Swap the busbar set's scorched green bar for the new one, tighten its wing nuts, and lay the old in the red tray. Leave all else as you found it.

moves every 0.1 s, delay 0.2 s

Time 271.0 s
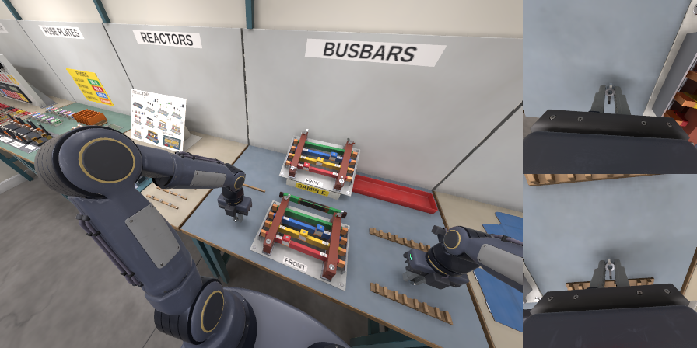C544 R612646290501600500593499463016e586538232 L475646343500600500594500467016e437538292

R474467502500475501500 L512467487500476500500
R462480502500465500500 L517479482500465500500
R451491503500454500500 L523490477500454500500
R444496503500447500500 L526497473500447500500
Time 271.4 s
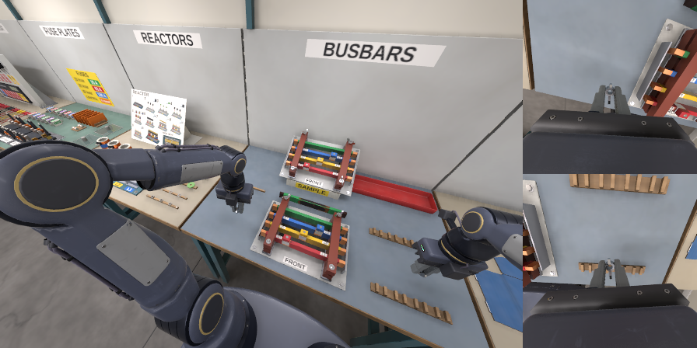C544 R604631291500600500599500487016e582537224 L479630339500600500600500491016e435537284

R441499503500445500500 L528500472500444500500
R440500504500444501500 L528500471500443499500
R440500504500443501500 L528499471500443499500
R441500504500444501500 L528499472500444499500
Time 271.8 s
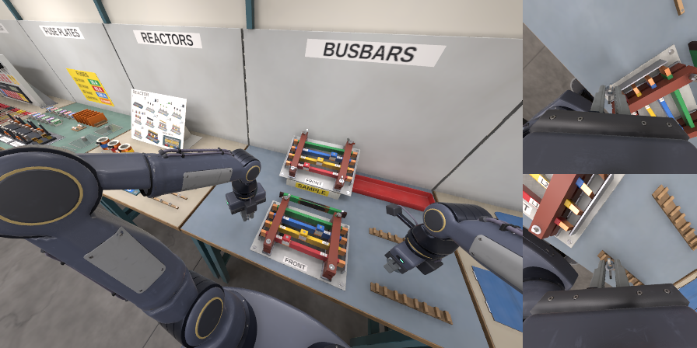C544 R582629292501600500582499557016e581536222 L490629329499600500580500560016e436537284

R447499503500450501500 L525500475500450499500
R453500503500456501500 L521501478500457499500
R465503502500467501500 L514504484499469500500
R476506501501478500500 L509506490499479500500
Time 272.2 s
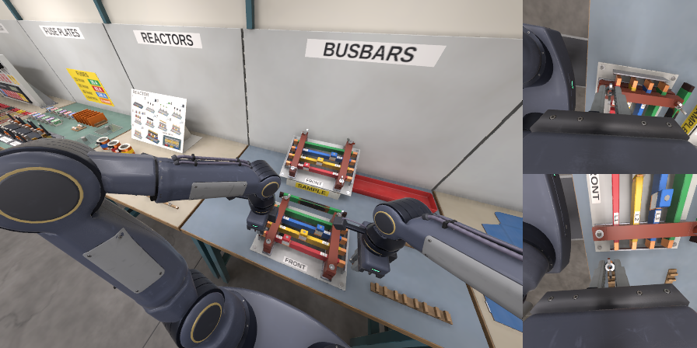C544 R559629294500600500520500598016e581536228 L501629318500600501518499598016e438536286

R488506500501489500500 L505506495500489500500
R495504499500496500500
R500502499 L500501499
hold
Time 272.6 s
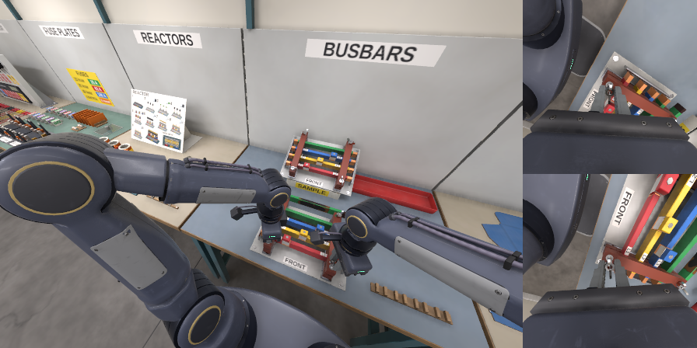C544 R550631295500600500492500600016e580536232 L504631314500600500492500600016e440536288

hold
L500499499
hold
R499500499 L500500499
R499501499 L499502499
R499504499 L499505499
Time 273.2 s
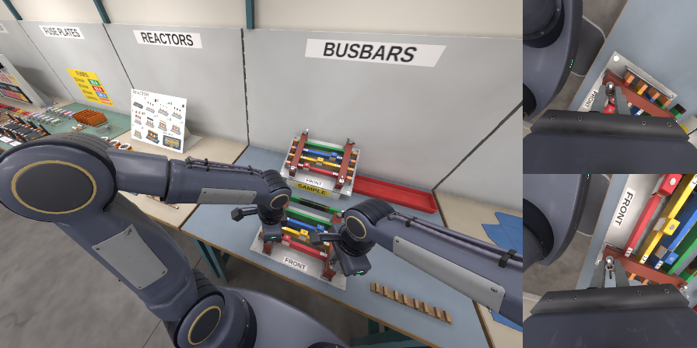C544 R550632295500600500492500600016e580536233 L504631314500600500492500600016e440536288

R500507499 L499507499
R500508499 L500507499
R500507499 L500506499
R500504499 L500504499
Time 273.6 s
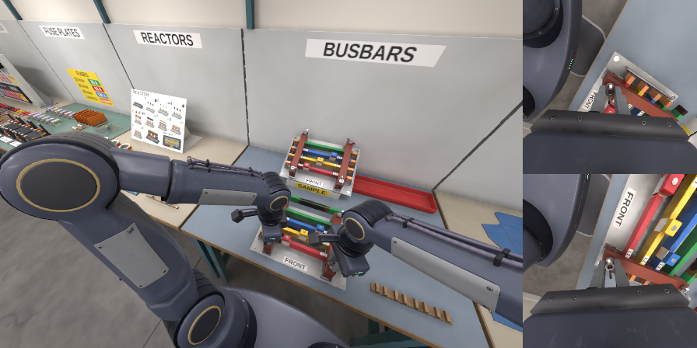C544 R550634295500600500492500600016e580536234 L504634314500600500492500600016e441536290

R500502499
L499500499
hold
hold
